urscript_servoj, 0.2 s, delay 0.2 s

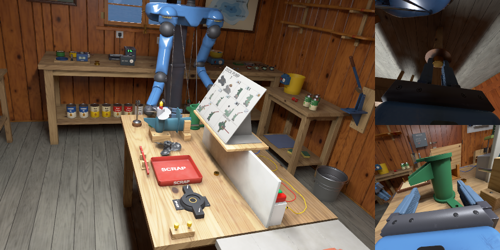R joints 41 10 55 86 -99 65, 479 -275 869, 52 85 1, 85 -52 0, 94. L joints -8 -36 107 3 -51 -9, 254 180 717, 33 -9 -94, 27 96 0, 24. Torso joints 719. Base. Camera 2082 -1302 1623, -76 52 -40, 52 85 11
servoj([0.7238, 0.1832, 0.9641, 1.5035, -1.7356, 1.1398]) # right
rq_move(0) # right
servoj([-0.1450, -0.6339, 1.8623, 0.0574, -0.8862, -0.1576]) # left
rq_move(189) # left
set_torso([0.719])
set_base([0.000, 0.000, 0.0000])

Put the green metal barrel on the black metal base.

servoj([0.6995, 0.2385, 0.8624, 1.5006, -1.7074, 1.0997]) # right
servoj([-0.1464, -0.6332, 1.8618, 0.0565, -0.8863, -0.1555]) # left
rq_move(254) # left
set_base([0.000, 0.000, -0.0001])
